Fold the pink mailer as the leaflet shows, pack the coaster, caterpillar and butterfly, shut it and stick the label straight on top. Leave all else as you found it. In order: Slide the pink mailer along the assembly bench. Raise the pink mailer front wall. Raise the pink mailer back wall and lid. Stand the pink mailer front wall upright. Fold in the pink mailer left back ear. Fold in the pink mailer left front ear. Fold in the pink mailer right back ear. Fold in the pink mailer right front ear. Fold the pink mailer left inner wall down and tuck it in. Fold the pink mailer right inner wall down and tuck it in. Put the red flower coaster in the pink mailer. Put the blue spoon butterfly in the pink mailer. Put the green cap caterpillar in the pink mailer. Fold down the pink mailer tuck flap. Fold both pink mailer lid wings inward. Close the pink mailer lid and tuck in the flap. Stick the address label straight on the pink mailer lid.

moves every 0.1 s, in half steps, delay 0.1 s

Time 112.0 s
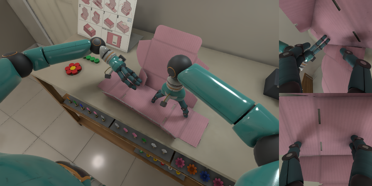C553 R524634333500600501417499555126t500425645i512574646m488574646e564574268 L492622356571547448515562577078t500548646i512452647m488452647e387585352

L483494506
L448476506t500501500
Ri500490504 L419484517t500501499
L405502526495498503500e432484485
Rm500494503 L417508525484492512500e445480487
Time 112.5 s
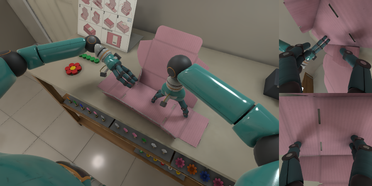C553 R524634333500600501417500555126t500425645i512574646m488574646e564574268 L483620358572547449514562577078t500548646i512452647m488452647e378583351

L441504518474484519500t500501500e463480493
L457502510465478527500
L466498507460474530500
L470496504460474530500
Rt500502501 L469498503460474530500
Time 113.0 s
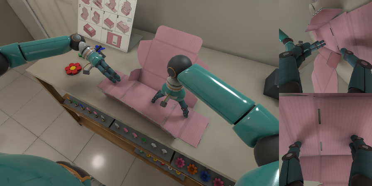C553 R524634333500600501417499555126t500425645i512574647m488574647e564574268 L466620362571547448486582555080t500549645i512452647m488452647e366577348

L464500492464476525500
Rm500493502 L459502476470482521500
L448506450481488514500
L449508428
L486512424
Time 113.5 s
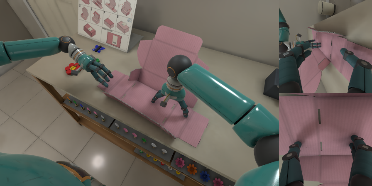C553 R524634333500600501417500555126t500425646i512574647m488574647e564574268 L455620356571547448463588529080t500549645i512453647m488452647e356572344

L529512437
L540504480498500501500
Ri500489504 L531492523
L532490541
L539494537
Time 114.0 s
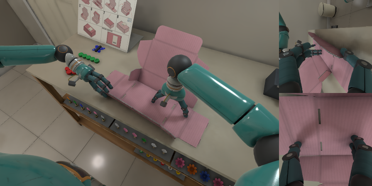C553 R524634333500600501417500555126t500425646i512574646m488574646e564574268 L458620345571547448462588528080t500549645i512453647m488453647e354572342

L546496528
L551496518t500499500
L553498505
L551498495e536506516
L549502484e532504513
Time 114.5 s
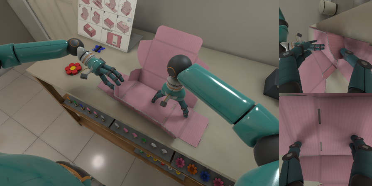C553 R524634333500600501417500555126t500425646i512574647m488574646e564574268 L470619351571547448462588528079t500549645i512453647m488453647e364577347

L545506477e527508509
L538508470e520508506
L530508465t500500501
L520512464
L512512467
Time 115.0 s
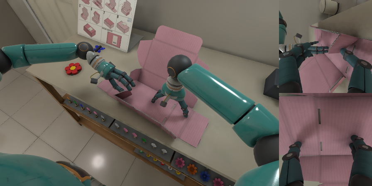C553 R524634333500600501417500555126t500425646i512574647m488574646e564574268 L481620344571548448462588528079t500549645i512453647m488452647e371578350

L507510472
L501506483
L494496520
L484486557
L461484566t500500499e485486498
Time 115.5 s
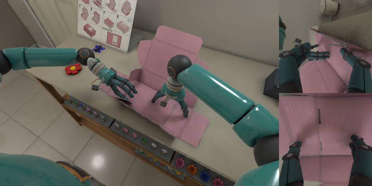C553 R524634333500600501417500555126t500425646i512574647m488574646e564574268 L482621340571547448462588528079t500548646i512453647m488453647e370579349

Ri500488504 L440490558498500501500e469480491
L439484557494494509500e472472493
R506528494t500501500 L452474560488490515500
R506510494 L468466562481484523500
R506490494 L478460560479482527500
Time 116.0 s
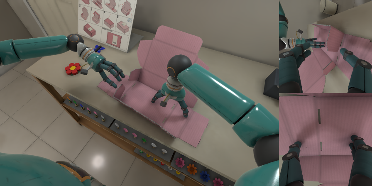C553 R524634333500600501417500555126t500425646i512574647m488574646e564574268 L468615356571549449456587522079t500548645i512453647m488453647e365573348

R504486495i500489504 L488472538487488520500
R502492496t500499500m500497501
Ri500504499m500504499
Ri500509497m500506498
Ri500510496
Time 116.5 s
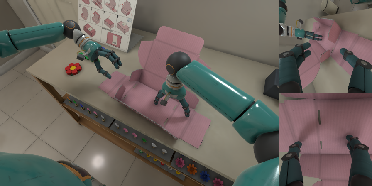C553 R525631332503600498417504555124t500425646i512564650m488568649e564573269 L465610364568553450443582509079t500548645i512453647m488452647e366568349

hold
hold
R497500499 L499504498
hold
L499502498
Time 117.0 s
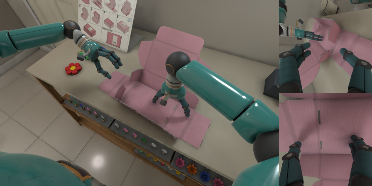C553 R525631332504600498417505555126t500425646i512574646m488574647e563572269 L465610364568553450443582509079t500548645i512452647m488452647e366568349

hold
L500500500
R503480498t500508500i500491500m500492500 L500498500500490507500t500504500i500496500m500496500
R506444494t500512500i500487500m500488500 L500496500498472523500
R511420491504498502500t500511500i500488500m500489500 L502494496496460535500
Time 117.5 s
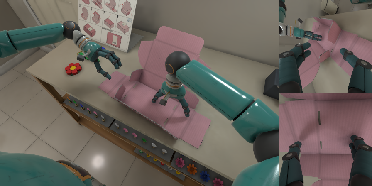C553 R525628331504600497417505555123t500429646i512569647m488569647e564570269 L465610364569556454439579506082t500550645i512451647m488451647e364565348

R518422487508494505500t500509499i500489499m500490499 L507494493495458538500
R525440480514488510500t500507500i500488500m500490500e539470450 L520496487495456538500e509450499
R533460473525482518500t500506500i500488500m500489500 L532500480495456538500
R540476466533476522500t500506500i500494500m500490500 L543500474495456538500
R545486463537472526500t500507500i500495500m500496500 L548500471495456538500
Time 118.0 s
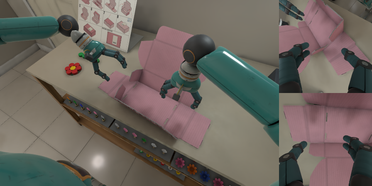C553 R530612327496599509412492547094t500442646i512552646m488554647e572564257 L469609362560576475420556477086t500552645i512449647m488449647e365555349

R545492463538470528500t500508500m500497500 L550500471495456538500
R544494465538470528500t500499500i500496500m500498500 L550500471495456538500
R543496474538470528500t500508501i500490500m500489500 L549500470495454538500
R542500484538470528500t500503500i500500501m500499500 L549502470495454538500e606470512
R541508498540472527500t500510500i500495500m500493500 L547506473494458536500e608472504
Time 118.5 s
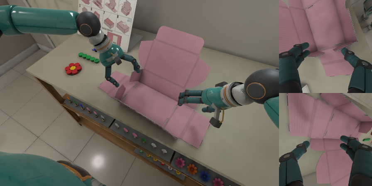C553 R542609319465586538411457513081t500448646i512545646m488547647e582565224 L481610354536593491422525443086t500552645i512449647m488449647e386548355

R540512511541472529500t500500499i500505500m500504500 L544512475495462534500
R539518521540472527500 L535530481498468527500
R536524527538472524500 L525554487497478518500
R530534533530476519500 L514568492498488508500
R521546541519486512500t500499500 L505576497499496503500
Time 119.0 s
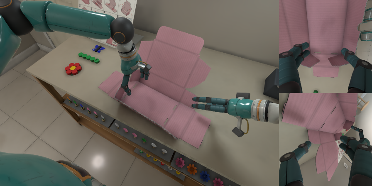C553 R552612322435556551426439472077t500452646i512547647m488546647e581580217 L491617348511599495440503420086t500552645i512449647m488449647e411546355

R504552540508494505500 L500574500
R485550533503498501500 L500562500500500500500e510528501
R467544523 L500548500
R452540513e493518504 L500540500
R456528508 L499534498
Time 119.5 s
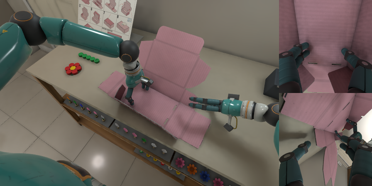C553 R551624331428547551432437461079t500451646i512547647m488547647e576593228 L492634348510599495442502419087t500553645i512449647m488449647e415555355

R479516504 Lt500499501
Lm500498501
hold
Rt500497500 Lt500499502m500498501
R496502493t500496500 Lt500498502
